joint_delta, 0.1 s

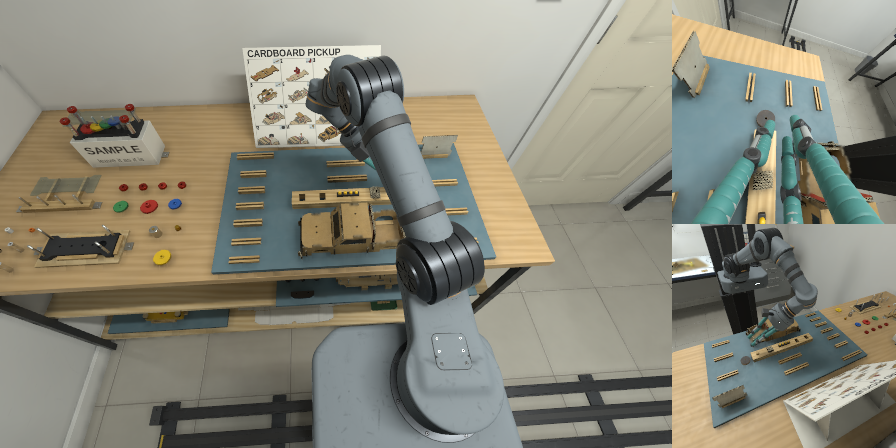R joints 2 -23 55 78 -65 99 -132, 571 -53 130, -23 -69 -69, -58 -47 67, 28. Torso joints 774. Base. Camera 10 164 775, 54 -3 -84, -6 -100 0

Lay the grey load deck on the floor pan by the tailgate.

R498500501498499502500500 B500452500
